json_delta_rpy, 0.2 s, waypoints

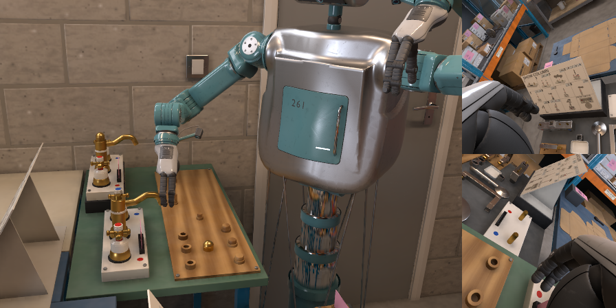R 445 -226 151, -2 1 -100, 81 59 -1, 46, tips 15 16 124, 21 77 125, 4 77 125. L 401 319 530, 0 0 -100, -100 0 0, 96, tips 15 12 123, 21 -106 124, 4 -106 125. Base. Camera 1289 598 696, -75 -56 -34, -61 79 3

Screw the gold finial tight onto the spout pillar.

{"right": {"position": {"x": -46.7, "y": 77.6, "z": -70.0}, "rotation": {"roll": -1.8, "pitch": 0.8, "yaw": 19.3}, "thumb": {"thumb_x": -0.3, "thumb_y": -1.4, "thumb_z": 0.0}, "index": {"index_x": 0.9, "index_y": -0.3, "index_z": 0.0}, "middle": {"middle_x": 0.0, "middle_y": 0.1, "middle_z": 0.0}}, "left": {"position": {"x": -0.5, "y": 0.2, "z": 0.1}, "rotation": {"roll": 0.0, "pitch": -0.2, "yaw": 0.0}}, "base": {"forward": -0.1, "left": 0.0, "turn_left": 0.0}}
